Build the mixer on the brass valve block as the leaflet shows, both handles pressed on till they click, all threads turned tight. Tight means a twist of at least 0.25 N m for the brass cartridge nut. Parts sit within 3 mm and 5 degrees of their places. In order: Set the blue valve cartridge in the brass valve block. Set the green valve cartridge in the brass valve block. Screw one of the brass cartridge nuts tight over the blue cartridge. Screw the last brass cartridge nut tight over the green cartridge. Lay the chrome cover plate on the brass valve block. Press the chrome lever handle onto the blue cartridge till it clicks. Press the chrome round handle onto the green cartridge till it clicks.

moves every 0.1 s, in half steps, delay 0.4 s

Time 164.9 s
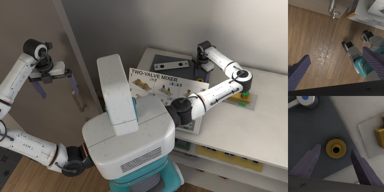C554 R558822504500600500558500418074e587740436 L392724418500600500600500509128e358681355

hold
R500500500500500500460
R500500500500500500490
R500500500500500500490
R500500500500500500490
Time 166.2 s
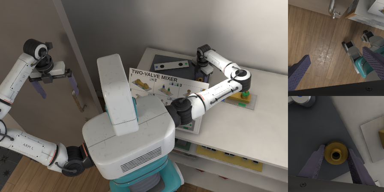C554 R558825504500600500558500419053e587741437 L392724418500600500600500509128e358681355

R586456446500432500500e527498428
R594478440500432500500e522496421
R586494446501446498500e518498432
R571502456499464498500
R546510473498480499500
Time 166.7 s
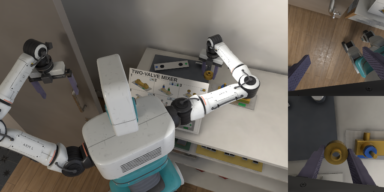C554 R570804497500600501590501456053e592738427 L392724418500600500600500509128e358681355

R527516484
R510510494
R502502499501500498500
hold
hold
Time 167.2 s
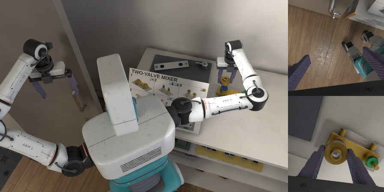C554 R588804485499600500600501491053e596737410 L392724417500600500600500509128e358681355

R500504500
R500512500
R500522500
R500528500
R500530500
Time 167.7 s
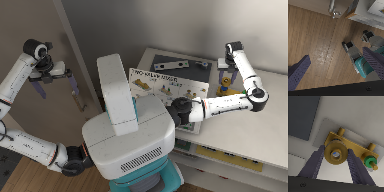C554 R589805484500600500600500491053e596737409 L392724418500600500600500509128e358681355

R500528500
R498526499
R498522499
R500514500
R500506500
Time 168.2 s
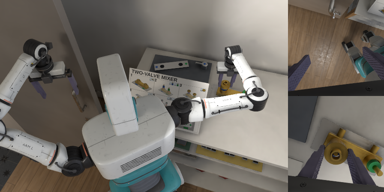C554 R589812484500600500600500491053e596737410 L392724418500600500600500509128e358681355

R500502500
R500502500500508500500
R500504500500550500500e501506498
R500504500500594500500
R500504500500614500500
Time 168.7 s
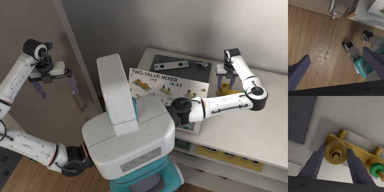C554 R589816484500600500600500491053e596737410 L392724417500600500600500509128e358681355

R500504500500620500500e501500498
R500504500500620500500
R500504500500620500500
R500504500500620500500e501502496
R500504500500620500500
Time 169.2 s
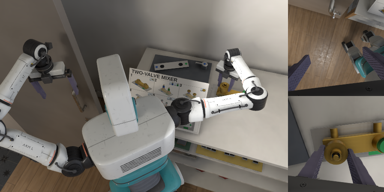C554 R589816484500600500571500429053e596737410 L391724417500600500600500509128e358681355

R500504500500620500500
R500504500500620500500e501502496
R500504500500620500500
R500504500500620500500
R500504500500620500500e501500498
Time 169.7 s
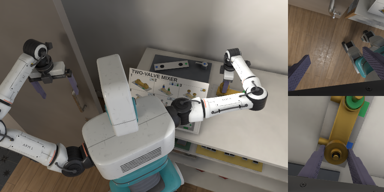C554 R589816484500600500467500406053e596737411 L392724417500600500600500509128e358681355

R500504500500620500500
R500504500500620500500
R500504500500620500500e501502496
R500504500500620500500
R500504500500620500500
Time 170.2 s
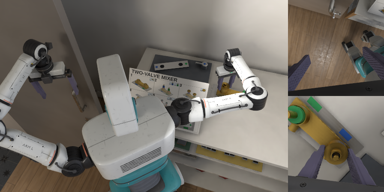C554 R589816484500600500403500478053e596737411 L392724417500600500600500509128e358681355

R500504500500620500500e501500498
R500504500500620500500
R500504500500620500500
R500504500500620500500e501500498
R500504500500620500500
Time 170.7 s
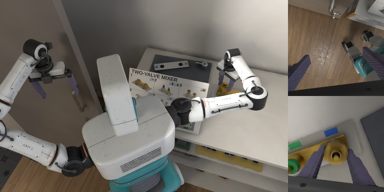C554 R589816484500600500447500585053e596736411 L392724417500600500600500509128e358681355

R500504500500620500500e501502498
R500504500500620500500
R500504500500610500511
R500504500500570500500
hold
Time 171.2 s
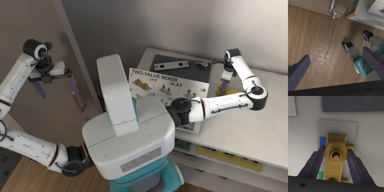C554 R589816484500600500543500590053e596736410 L392724417500600500600500509128e358681355

hold
hold
hold
hold
hold
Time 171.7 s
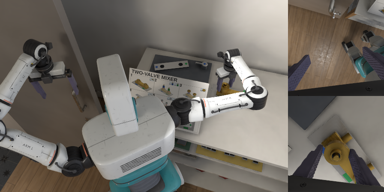C554 R589817484500600500593500536064e596736411 L392724418500600500600500509128e358681355

R500500500500452500500e501506498
R500500500500402500500
R500500500500382500500
R500500500500380500500e501502498
R500500500500382500500
R500500500500382500500
R500500500500382500500e501502498
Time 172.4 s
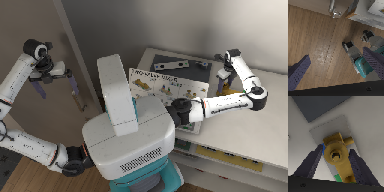C554 R589817484500600500581500558064e596736410 L392724418500600500600500509128e358682355

R499500502500382500500
R500500500500380500500e501502498
R500500500500380500500
R500500500500382500500e501504496
R500500500500382500500
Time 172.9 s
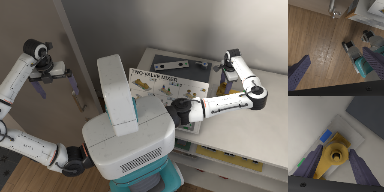C554 R589817484500600500483500599064e596736410 L392724418500600500600500509128e358682355

R500500500500382500500
R500500500500382500500e501502498
R500500500500382500500
R500500500500382500500
R500500500500380500500e501500498
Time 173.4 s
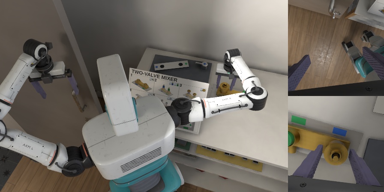C554 R589817484500600500401500516064e596737411 L392724418500600500600500509128e358681355

R500500500500380500500
R500500500500382500500e501502498
R500500500500382500500
R500500500500382500500e500502500
R500502500500382500500
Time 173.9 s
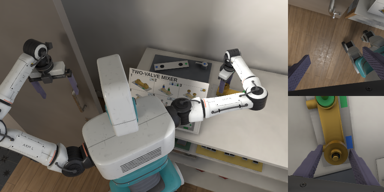C554 R589817484500600500443500418064e596737410 L392724418500600500600500509128e358682355

R499500502500382500500e501506502
R500500500498380499500
R500500500500380500500
R500500500500390500460e500502500
R500500500500432500460
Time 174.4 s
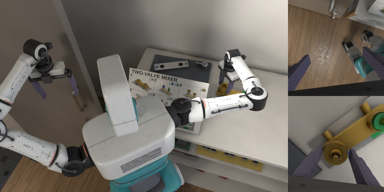C554 R589817484500600501549501413064e596737410 L392724417500600500600500509128e358682355

R500500500500476500460
R500500500500496500460
R500500500500508500490
R500500500500550500490
R500500500500596500490
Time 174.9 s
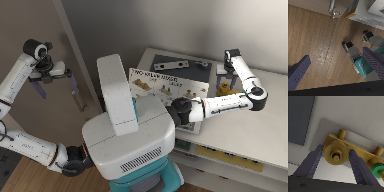C554 R589817484499600500600501491056e596737410 L392724418500600500600500509128e358681355

R500500500500616500500e501502498
R500500500500618500500
R500500500500618500500
R500500500500620500500e501504502
R500500500500620500500
